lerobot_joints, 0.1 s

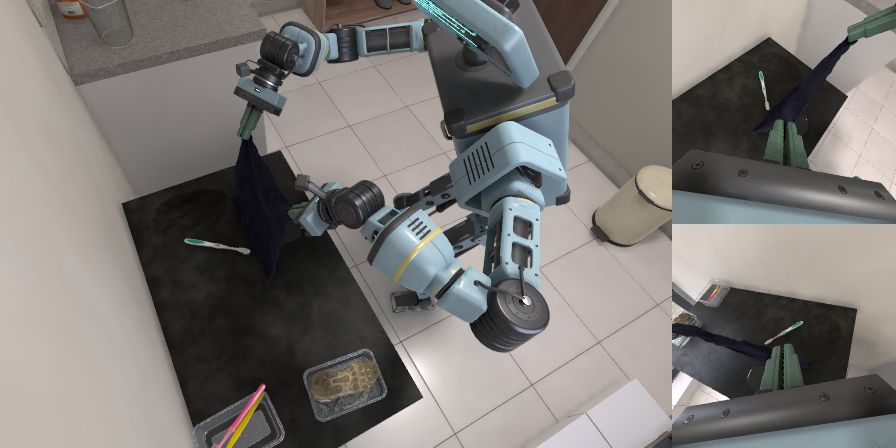R joints 100 12 -52 83 -118 71 3, 646 48 1022, 43 61 -66, 82 -57 1, 4. L joints -35 106 71 123 -91 50 16, 521 273 1018, 55 -40 -73, -58 -81 1, 5. Torso joints 381. Camera 518 773 1796, -9 -51 -85, -100 5 7
{"right_j1.pos": 100.0, "right_j2.pos": 12.0, "right_j3.pos": -52.2, "right_j4.pos": 83.1, "right_j5.pos": -118.2, "right_j6.pos": 70.6, "right_j7.pos": 2.6, "right_grip.pos": 3, "left_j1.pos": -34.6, "left_j2.pos": 106.0, "left_j3.pos": 71.0, "left_j4.pos": 123.0, "left_j5.pos": -90.8, "left_j6.pos": 50.1, "left_j7.pos": 15.9, "left_grip.pos": 4, "t1.pos": 381.1}

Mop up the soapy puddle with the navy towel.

{"right_j1.pos": 94.1, "right_j2.pos": 17.4, "right_j3.pos": -52.4, "right_j4.pos": 94.8, "right_j5.pos": -120.7, "right_j6.pos": 72.4, "right_j7.pos": 7.1, "right_grip.pos": 0, "left_j1.pos": -35.8, "left_j2.pos": 104.3, "left_j3.pos": 68.5, "left_j4.pos": 130.9, "left_j5.pos": -96.6, "left_j6.pos": 49.5, "left_j7.pos": 20.8, "left_grip.pos": 5, "t1.pos": 380.2}
